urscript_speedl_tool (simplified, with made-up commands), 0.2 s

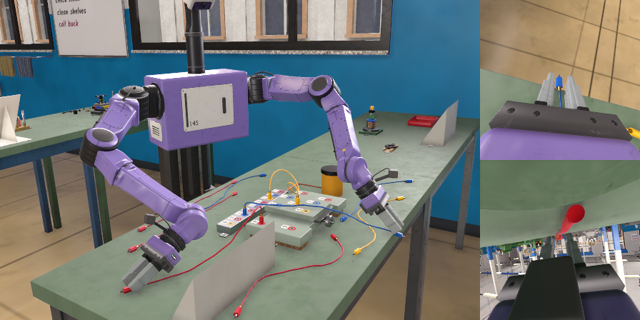R -280 584 953, -67 50 -55, 63 0 -77, 26. L 441 581 1213, 58 75 -31, -47 -1 -88, 24. Base. Camera 605, -1 29 96, 100 3 0

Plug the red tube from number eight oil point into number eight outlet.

right: speedl(in_tool([0.003, -0.001, 0.005, 0.00, 0.00, 0.00]), a=5)
right: rq_move(184)
left: speedl(in_tool([-0.018, 0.003, 0.013, -0.02, 0.00, 0.03]), a=5)
left: rq_move(190)
set_base([0.000, 0.000, 0.00])
